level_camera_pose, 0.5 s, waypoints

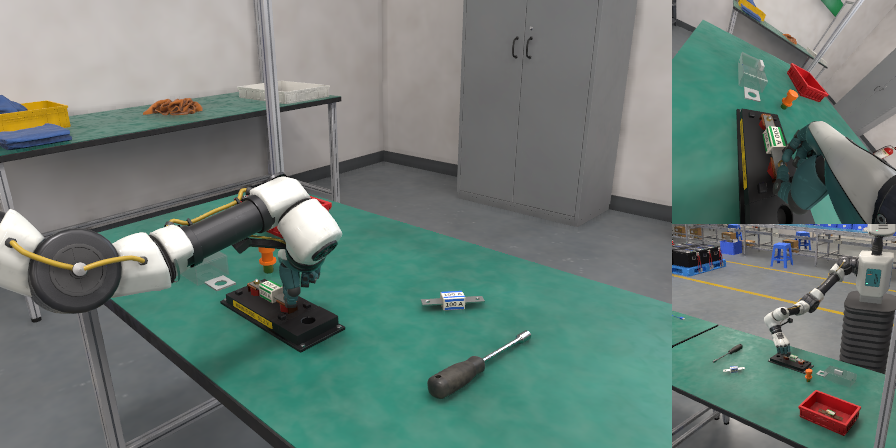R -101 473 894, -13 98 13, -14 -15 98, 0, tips 18 36 106, 18 57 109, 6 43 74, -10 40 66, -21 39 60. Base. Camera 513, -1 35 94, 100 4 0
R475618473487598513486485598000t500500500i500500500m500500500r500500500l500500500 B500500500

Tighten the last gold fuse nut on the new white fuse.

R475618473487598513520489597000t501505498i501495497m500500497r500501495l501501496
